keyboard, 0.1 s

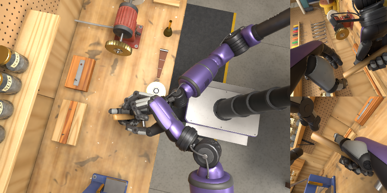R -102 942 -49, -48 -3 -88, -85 27 45, 0, tips 111 170 137, 38 74 127, 9 76 122, -21 73 113, -50 76 108. L -63 779 34, -90 42 -9, 10 0 -100, 60, tips 27 -38 217, 41 -124 219, 11 -125 219, -17 -70 116, -38 -68 104. Camera 1077, 0 99 15, 100 0 0

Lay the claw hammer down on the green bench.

L> a9 f8 w1
